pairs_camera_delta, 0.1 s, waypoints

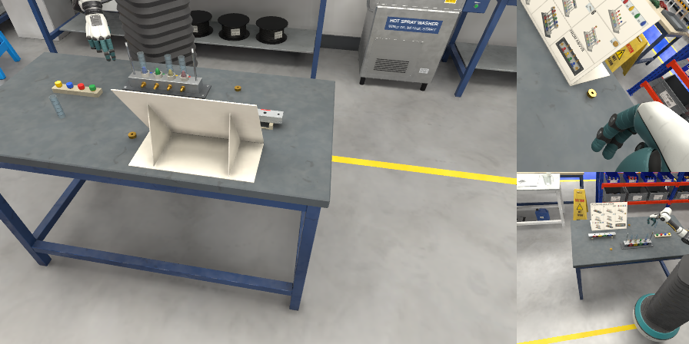R -544 -432 1289, -1 70 71, 34 67 -66, 28, tips 15 25 124, 24 68 125, 7 68 125, -10 40 66, -21 39 59. Base. Camera 1663, 1 -70 -71

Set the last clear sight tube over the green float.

position x=-32 y=+18 z=-5 rotation rx=-0.3 ry=+2.7 rz=+2.5 grip=-1 thumb thumb_x=+0 thumb_y=+1 thumb_z=+0 middle middle_x=+0 middle_y=+0 middle_z=+0 ring ring_x=+0 ring_y=+0 ring_z=-1 little little_x=+0 little_y=+0 little_z=+0 | base forward=+0 left=+0 turn_left=+0.0
